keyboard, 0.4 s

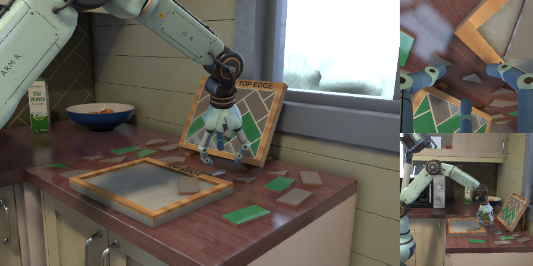R 62 272 943, 4 94 33, -91 -10 41, 66, tips 0 -41 147, 36 20 147, -35 20 147. Base. Camera 359, 0 22 98, 100 -1 0

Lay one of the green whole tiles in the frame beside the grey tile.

B 90 -27 5.1
